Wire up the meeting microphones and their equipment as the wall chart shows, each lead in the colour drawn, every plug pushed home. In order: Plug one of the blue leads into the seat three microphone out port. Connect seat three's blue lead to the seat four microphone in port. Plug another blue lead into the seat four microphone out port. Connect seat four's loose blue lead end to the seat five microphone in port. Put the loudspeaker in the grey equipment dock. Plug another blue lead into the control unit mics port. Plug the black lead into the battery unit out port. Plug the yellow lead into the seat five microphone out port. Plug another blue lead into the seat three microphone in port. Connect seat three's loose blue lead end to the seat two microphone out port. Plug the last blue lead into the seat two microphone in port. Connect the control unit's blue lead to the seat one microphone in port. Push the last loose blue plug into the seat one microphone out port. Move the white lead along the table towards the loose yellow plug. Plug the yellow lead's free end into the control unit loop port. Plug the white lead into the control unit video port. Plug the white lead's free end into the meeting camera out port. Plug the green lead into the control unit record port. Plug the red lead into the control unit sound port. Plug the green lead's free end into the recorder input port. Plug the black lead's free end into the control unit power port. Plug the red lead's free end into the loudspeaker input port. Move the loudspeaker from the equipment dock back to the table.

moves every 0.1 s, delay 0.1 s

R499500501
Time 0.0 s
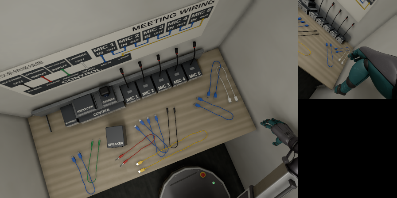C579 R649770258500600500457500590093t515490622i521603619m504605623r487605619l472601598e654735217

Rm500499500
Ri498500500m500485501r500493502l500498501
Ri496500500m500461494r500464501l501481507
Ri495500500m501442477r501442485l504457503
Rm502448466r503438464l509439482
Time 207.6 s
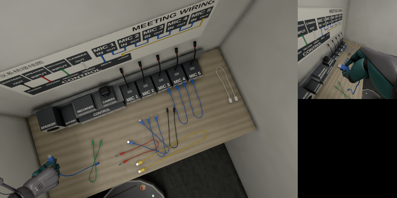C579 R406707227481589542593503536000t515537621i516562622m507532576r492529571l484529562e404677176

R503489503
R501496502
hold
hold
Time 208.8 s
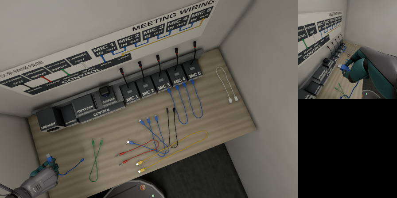C579 R407704227481588543593503536000t515537621i516562622m507532576r492529571l484529562e404675177

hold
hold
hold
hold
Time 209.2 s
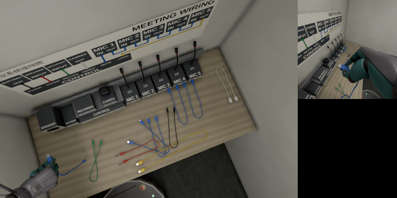C579 R407704227481588543593503536000t515537621i516562622m507532576r492529571l484529562e404675177

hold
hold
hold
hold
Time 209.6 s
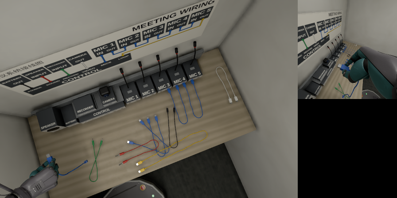C579 R407704227481588543593503536000t515537621i516562622m507532576r492529571l484529562e404675177

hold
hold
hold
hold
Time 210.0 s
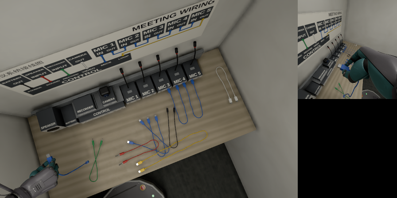C579 R407704227481588543593503536000t515537621i516562622m507532576r492529571l484529562e404675177

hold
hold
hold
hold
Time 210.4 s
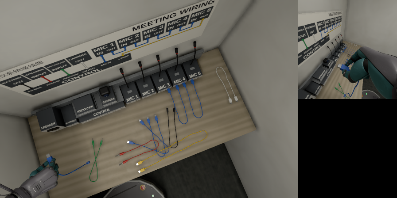C579 R407704227481588543593503536000t515537621i516562622m507532576r492529571l484529562e404675177

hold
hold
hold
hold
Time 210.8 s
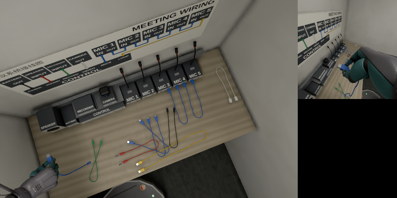C579 R407704227481588543593503536000t515537621i516562622m507532576r492529571l484529562e404675177

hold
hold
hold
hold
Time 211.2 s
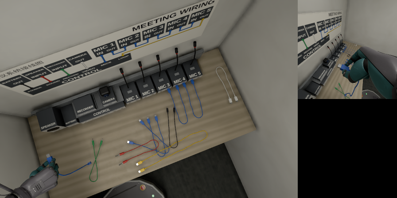C579 R407704227481588543593503536000t515537621i516562622m507532576r492529571l484529562e404675177

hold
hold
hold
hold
